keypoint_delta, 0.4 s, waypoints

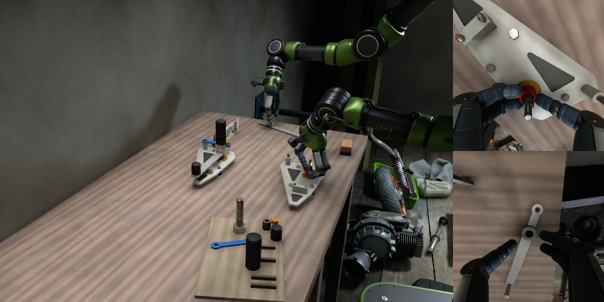R 171 545 1540, 0 100 0, 35 0 94, 36, tips 0 -27 145, 12 26 146, -12 26 146. L 241 568 1101, 0 100 0, -44 0 90, 17, tips 0 18 129, 12 -17 130, -12 -15 130. Base. Camera 596, 0 41 91, 100 0 0

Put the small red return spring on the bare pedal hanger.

R497533502501499505498499496t500501500i500500500m500500500 L500500500507500487494500514t500495498i500506497m500505497 B500500500
